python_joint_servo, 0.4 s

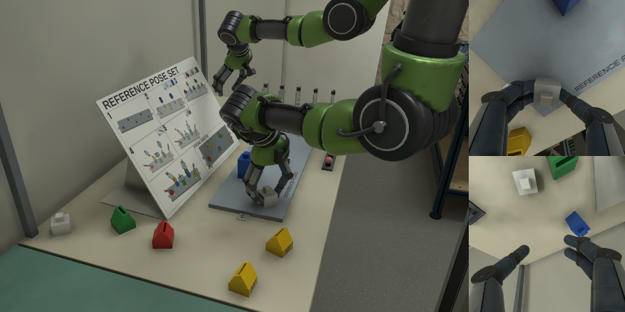R joints 9 25 61 -40 -76 -64, 671 -383 128, 39 -5 -92, 33 94 9, 54, tips 0 -36 145, 12 35 147, -12 35 147. L joints -25 -3 85 38 -91 74, 358 19 36, 2 1 -100, -62 -79 -2, 30, tips 0 24 145, 12 -24 146, -12 -24 146. Torso joints 825. Base. Camera 81 751 550, 39 -79 -47, -90 -44 0
right.servo_j([0.159, 0.437, 1.063, -0.694, -1.327, -1.121])
right.gripper.move(0.054)
right.move_thumb(0.000, -0.036, 0.145)
right.move_index(0.012, 0.035, 0.147)
right.move_middle(-0.012, 0.035, 0.147)
left.servo_j([-0.437, -0.058, 1.479, 0.660, -1.590, 1.293])
left.gripper.move(0.030)
left.move_thumb(0.000, 0.024, 0.145)
left.move_index(0.012, -0.024, 0.146)
left.move_middle(-0.012, -0.024, 0.146)
torso.move(0.825)
base.move(0.000, 0.000, 0.000)

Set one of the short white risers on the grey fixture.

right.servo_j([0.159, 0.439, 1.060, -0.694, -1.326, -1.120])
left.servo_j([-0.440, -0.054, 1.464, 0.660, -1.580, 1.289])
left.gripper.move(0.017)
